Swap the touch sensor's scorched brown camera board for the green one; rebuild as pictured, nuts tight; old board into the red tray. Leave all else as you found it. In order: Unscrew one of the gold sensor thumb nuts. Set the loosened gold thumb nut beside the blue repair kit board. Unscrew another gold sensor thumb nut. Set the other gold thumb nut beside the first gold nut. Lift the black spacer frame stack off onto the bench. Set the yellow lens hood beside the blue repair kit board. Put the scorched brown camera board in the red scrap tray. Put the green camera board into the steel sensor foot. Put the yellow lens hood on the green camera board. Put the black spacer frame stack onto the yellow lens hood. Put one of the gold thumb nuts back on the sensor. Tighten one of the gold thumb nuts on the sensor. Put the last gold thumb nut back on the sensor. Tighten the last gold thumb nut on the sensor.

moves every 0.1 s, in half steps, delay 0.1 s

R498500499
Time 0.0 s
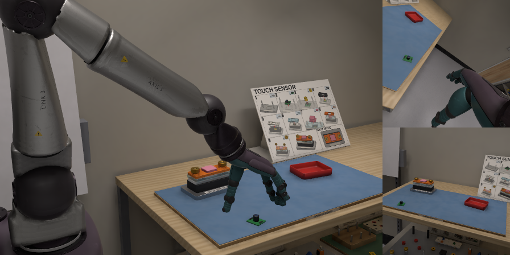C515 R530601466500600500592500539096t515488623i521606624m504606625r487607622l472604602e441500421

B502501504
B508504516
B516509532
R502500504 B523514547
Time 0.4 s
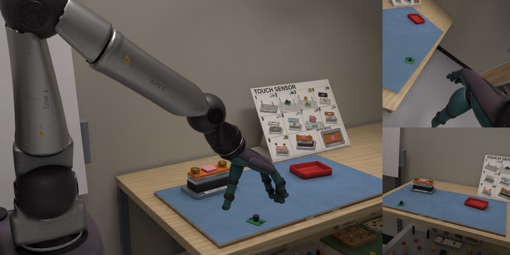C515 R531601474500600500590500543096t515488623i521606624m504606625r487607622l472604602e444500425

B528518558
B531520566
B533521570
B533521570
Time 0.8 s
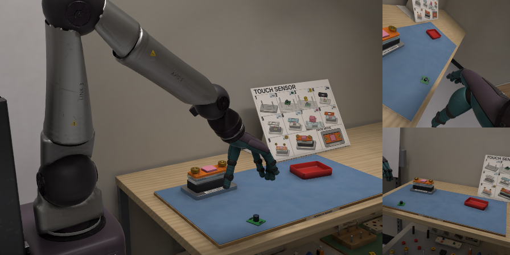C515 R531601509500600500580500560096t515488623i521606624m504606625r487607622l472604602e454500444

B531520566
B528517558
B522513547
B516509533
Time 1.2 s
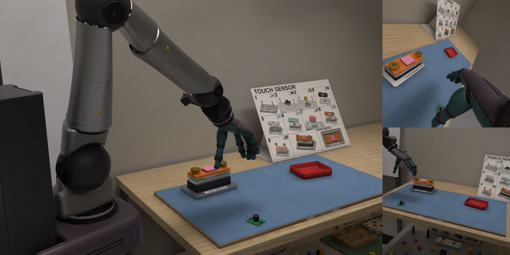C515 R525601538500600499570500572096t515488623i521606624m504606625r487607622l472604602e459500459

B508505518
hold
hold
hold
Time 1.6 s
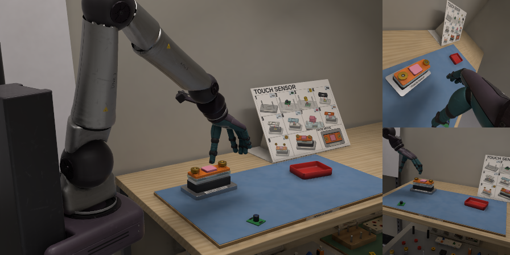C515 R522601545500600500566500575096t515488623i521606624m504606625r487607622l472604602e461500466

hold
hold
hold
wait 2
Ri501500500r500489501l500498501
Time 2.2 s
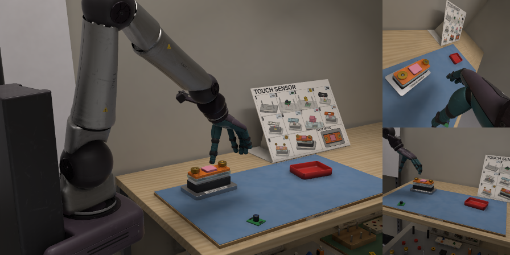C515 R523601545500600500566500575096t515488623i521606624m504606625r487607622l472604602e461500465

Ri502500500m501500500r500458494l502476507
Rm502500500r502436467l506446496
Ri502500500m502500500r503448447l507438468
Rr502477454l504461454
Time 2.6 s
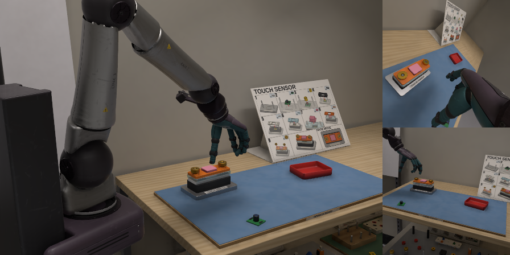C515 R523601545500600500566500575096t515488623i523605624m506606625r489543592l477551599e461500466

Rr501496475l502488462
Rr500500493
Rt500501500i500499500m500499500r500500497l501500495
R497500500500506500500t500512501i500485501m500488500r500500498l500500498
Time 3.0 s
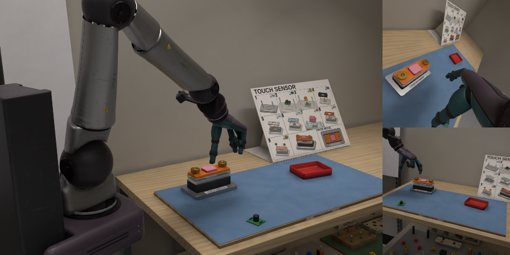C515 R523601545500600500566500575096t515488623i524605624m506606625r490540568l479539561e461500466

R495502503500516500500
R489504509500532500500t500514501i500487500m500488500l500500499
R486504514500544500500t500512500i500489500m500488500e445482574
R483502517500554500500t500513500i500488500m500488500e453488565
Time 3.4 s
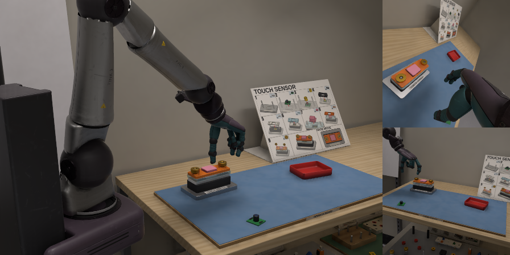C515 R522602546499600499575501567075t515502624i524589625m506593625r490540566l478539560e457498471

R483502517500558500500t500513500i500488500m500488500e474494546
R483504517500564500500t500512500i500490500m500488500e497500534
R483504517501566498500t500509500i500495500m500490500e521502525
R483504520500574497500t500502500i500496500m500495500e543506526
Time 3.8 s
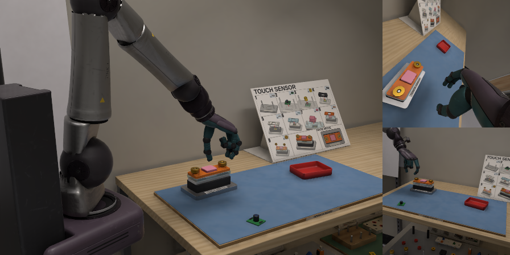C515 R518603549499600499593502537044t515517624i524575625m506578625r490540566l478539560e452496480

R478508526500588497500t500502500m500497500
R473510532501604498500t500505499i500495499m500496499
R469514534501614498500t500501500i500499500m500499500
R466514534500618500500t500501500i500501500
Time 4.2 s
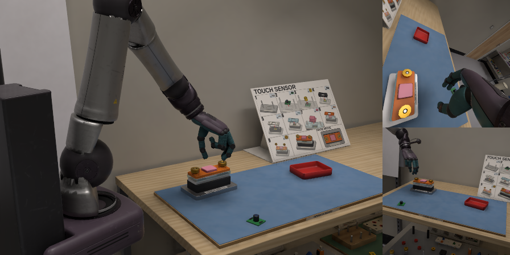C515 R514604555500600501597500476034t515522624i524571625m506572625r490540566l478539560e466500490

R466516534497620500500e592556606
R463516534499620502500e580560604
R463518534499620502500e567562598
R465518533499618502500e552560588
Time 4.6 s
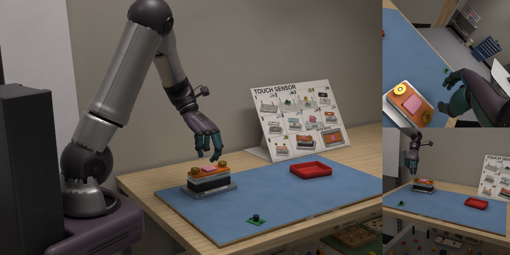C515 R510607560501600501565500424037t515521624i524573625m506573625r490540566l478539560e477507503

R466520531497612503500e523550582
R468520528500604503500e494536576
R474518525500590503500e476522566
R478514520502574501500e466514555
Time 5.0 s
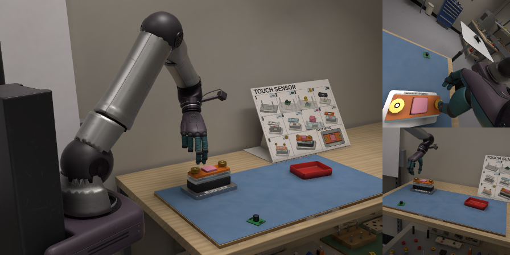C515 R503611566501600499499499400037t515521624i524573625m506573625r490540566l478539560e480516521

R486512514502552501500e463508547
R492512509502534501500e463504537
R496508505
hold
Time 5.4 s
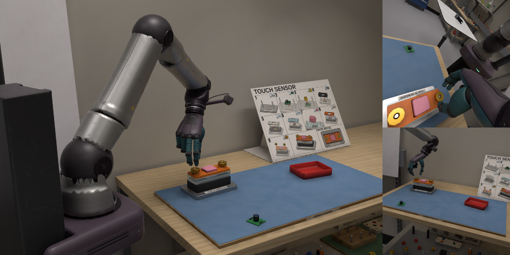C515 R501613569500600499475499403037t515521624i524573625m506573625r490540566l478539560e476517526

hold
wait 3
R500498494
R499498492
hold
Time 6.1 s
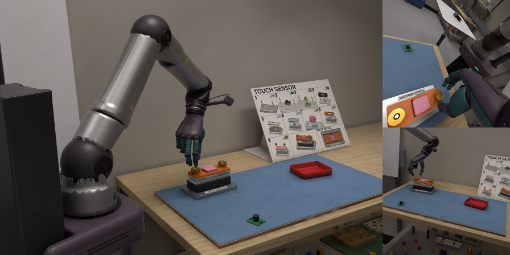C515 R501613569500600500474500404037t515521624i524573625m506573625r490540566l478539560e474517528

hold
hold
R501506498
R501516498e493506512
R501526498e488510521
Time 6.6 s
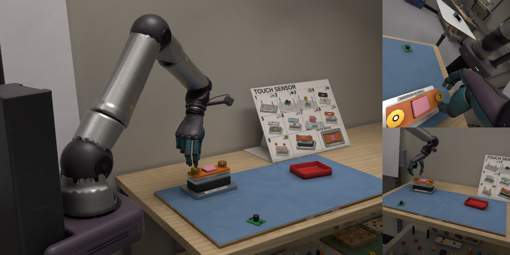C515 R501613568500600500474500404037t515521624i524573625m506573625r490540566l478539560e474517527

R498532499e481512526
R500528497e484510523
R500522497e486508520
R500514497
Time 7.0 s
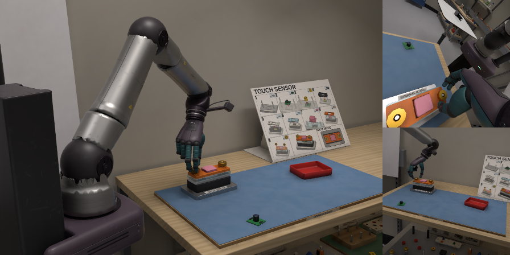C515 R501619568500600500474500404037t515521624i524573625m506573625r490540566l478539560e471519532

hold
hold
hold
hold
Rt500512500i500489500m500488500
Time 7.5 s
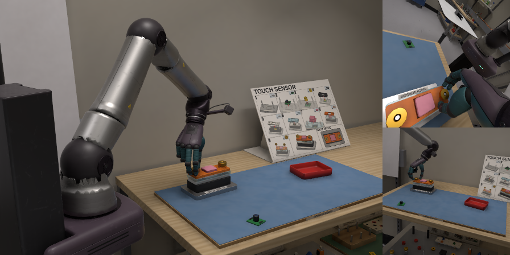C515 R501620568500600500474500404037t515521624i524573625m506573625r490540566l478539560e471519533

Ri500488500
Rt500505500i500494500m500495500
Rt501510497i499497499m500497498r500500499l500500499
Rt503525491i498490496m500490494r500500497l501500497
Rt505537483i497483493m499483491
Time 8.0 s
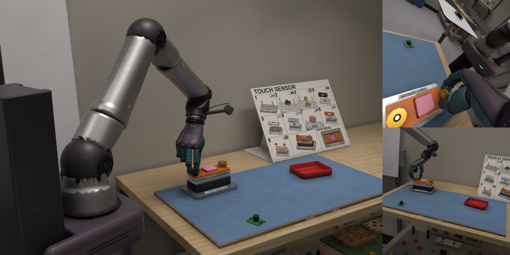C515 R501620568500600500474500404023t515528625i524566626m506566626r490540566l478539560e471519533

R501498496500492500500r500500497e489498504
R500496494500476500500t505536483i497481493m499482492r500500497l501501497e474494507
R500496494500452500500
R500496494500428500500r500500497
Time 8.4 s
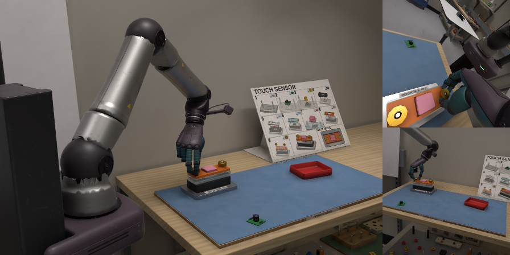C515 R501620569500600500481500402018t516531624i523565625m505563624r490540561l479540556e468518533

R500496494500404500500t502535483m501484493r500501497l500500498
R501496493500384500500
R501496493501370498500t500535483r500501498l500500498
R502496494501364498500
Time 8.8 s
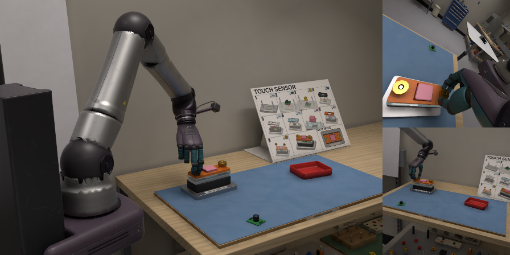C515 R501620569499600500529500404018t518530624i523565625m505563624r490540559l479540553e462514530

R501496496500362497500t499536483m500485493r500501498l500501498
R501496496498360499500e476454417
R501496496498360499500
R502496494501360498500r499501499l500501499
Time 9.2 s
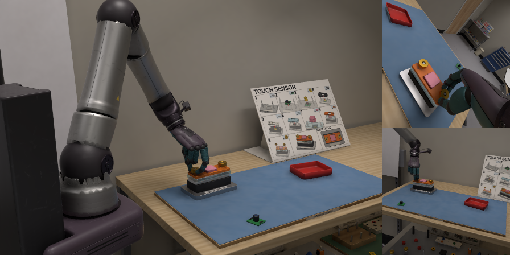C515 R501620568500600500589500455018t517530624i523564625m506563624r490541557l478541551e456506519

R502496494501362498500
R502496494501362498500e497476422
R501496496501380498500
R500496494501412498500
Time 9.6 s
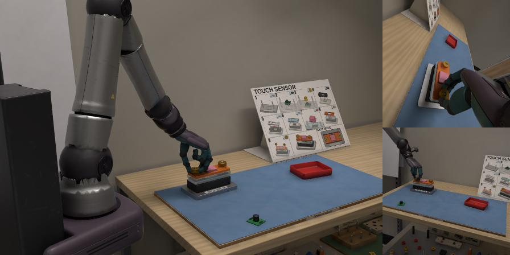C515 R501620568500600500590501544018t517530624i523564625m506563624r490542556l478542551e454499502

R501496496501444498500t499536483i498482494r500501500
R501496496500462500500
R502496494500468500500
R502496494500468500500e529500478
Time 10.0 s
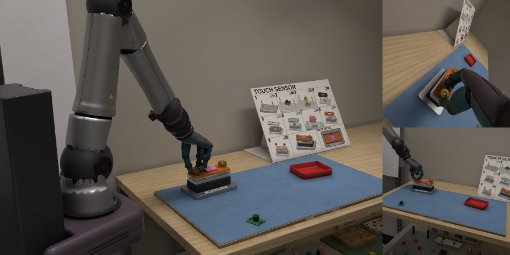C515 R501620568500600499569500572018t515531624i525564625m506564625r490543556l478542551e456499499

R502498494500468500500e545504468
R504498495500468500500
R504498495502468501500
R504498495502466501500
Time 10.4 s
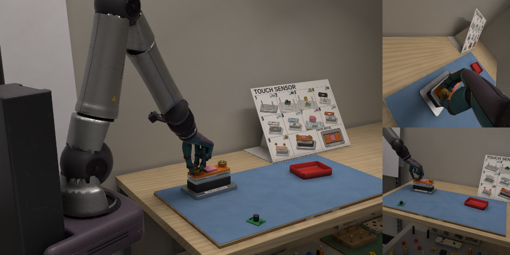C515 R501620568500600499556501583018t514531624i525564625m506564625r490543556l478542551e462499495

R503498497502462501500e602532422
R503498497500460500500
R503498497500458500500
R503496497502458501500e609568411
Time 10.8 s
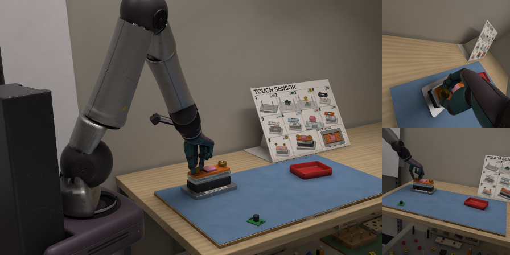C515 R501620568500600499534501594018t514531624i525564625m506564625r490543556l478542551e482506479

R504496495502458501500
R503496497502450501500e602592422
R503496497500432500500e614620421
R503496497502412501500e620650429
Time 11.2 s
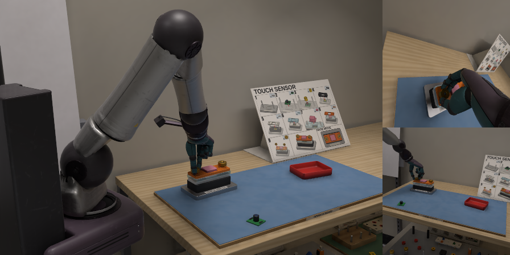C515 R501620568500600499507501600018t514531624i525564625m506565625r490543556l478542551e500521466

R503496497502394501500
R504496498502378501500t504534484i496482493m499482492
R504496498502368501500
R501496498502362501500
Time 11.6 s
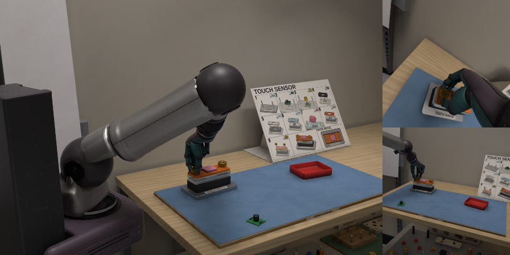C515 R501620568501600499456501590018t513531623i525564625m506565625r490543556l478542551e515543460

R501496498500360503500e549598609
R501496498499360502500
R500496500499360502500e516548636
R500496500500360500500
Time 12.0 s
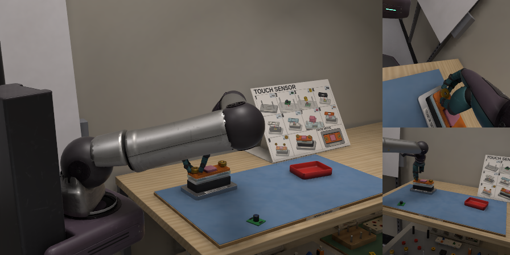C515 R502620568500600500402500519018t514531623i524564625m504565625r490543556l478542551e526564481

R498496499500376500500
R498496499498400499500e481474594
R497496497497434500500e480464564
R497496497498464499500
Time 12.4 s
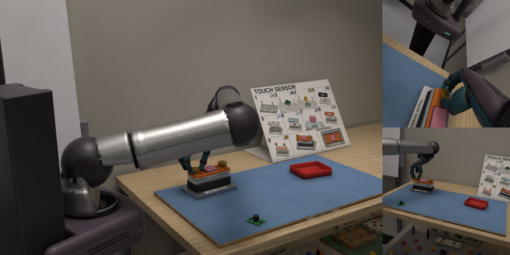C515 R502620568500600501413500451018t514531623i524564625m504564625r490543556l478542551e524562498

R498496496
hold
hold
R500498497500500500500
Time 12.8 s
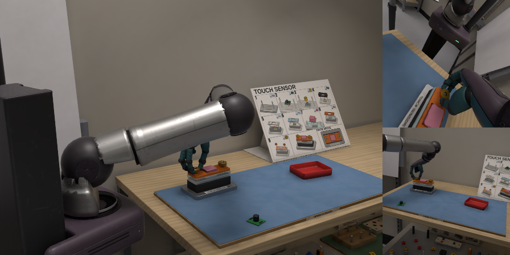C515 R502620568500600500419500442018t514531624i524564625m504564625r490543556l478542551e523561500

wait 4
R500498497500500500500
Ri497481492
hold
hold
R498498496500514500500t502523491i498487496m501488495e498486493
R498496496500528500500t500506498i500497499m500497499e494468482
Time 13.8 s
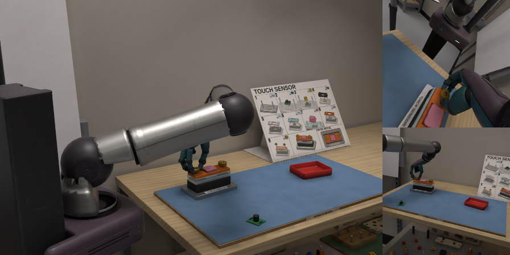C515 R502620568500600500418500443018t513531623i523564625m504564625r490543556l478542551e523561500

R498496496500552500500t500499500i500502500m500501500
R498496496500576500500t501497500i500504500m499504500
R500496497500600500500t501495500i500506500m500505500r500500501l500500501
R500498497500616500500t502495500i500506500m501506500r500498504l500498504
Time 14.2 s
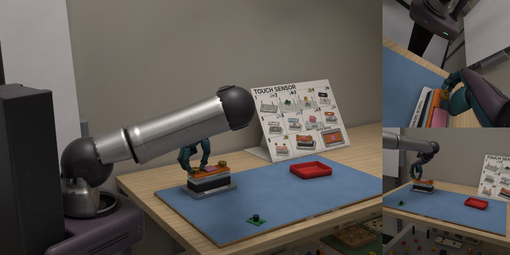C515 R502620568500600500404500471025t513527624i524567625m504567625r490543556l478542551e523556495

R500498497500626500500i500502500m502502500r500499503l501497504e489460386
R500498497502630501500t501499500r500498506l500499504
R498498499503630500500t501500501r500499505l501500502
R497498497503630500500r500500504l501500502
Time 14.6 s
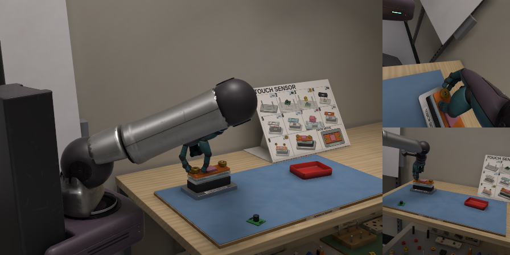C515 R502620568500600499410501543032t514523624i524570625m506570625r490541561l478540555e521549477

R497498497503630500500r500500502l501500502
R497498497503630500500r500500502
R496500499503626500500r500500502l500500502
R496500499500620500500m501500500r500500502
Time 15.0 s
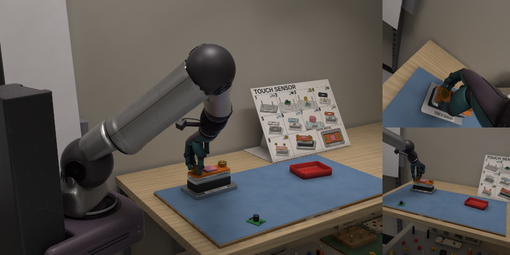C515 R501620568500600499465501594031t515524625i524570625m506570625r490540565l479540557e508530465

R498498499501598498500l500500502
R500496500503572497500l500500501
R501496498503552497500
R501496498501542498500
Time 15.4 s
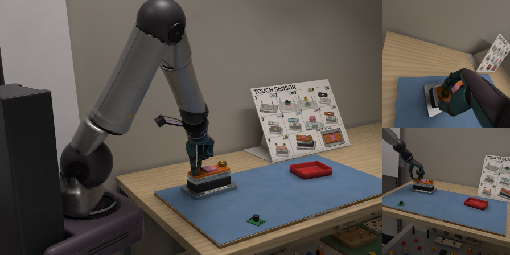C515 R501620568500600499523501597031t515524625i524570625m507570625r490540566l478539559e481506480

R500498497500538500500
R498498499500538500500
R497498497501538498500
R498496499501534498500
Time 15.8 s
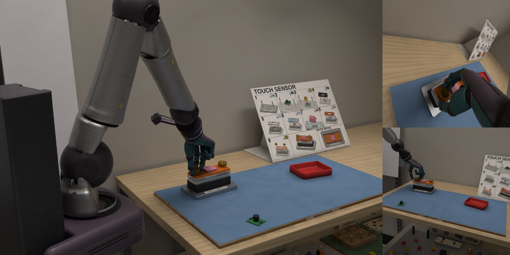C515 R501620568499600499542501591031t515524625i524570625m507570625r490540566l478539559e471502488

R500496497501530498500
R500496497500528500500
R500498497498528499500
R500498497498528499500
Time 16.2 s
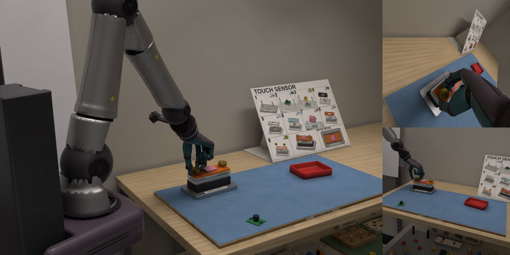C515 R501620568499600500560501580031t515524625i524570625m507570625r490540566l478539559e455499499

R500498497498528499500
R501498498500528500500e441504539
R501498498501528498500
R501498498501530498500e445508537
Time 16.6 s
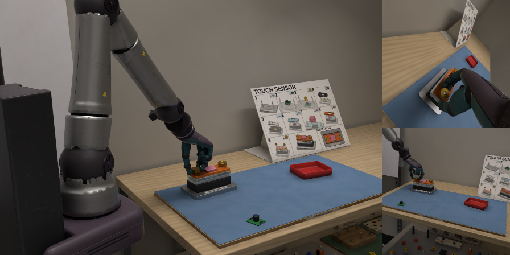C515 R501620568499600500573501569031t515524625i524570625m507570625r490540566l478539559e445500506

R500498497500538500500
R501498498500550500500
R501498498500558500500e421526551
R500498500500564497500
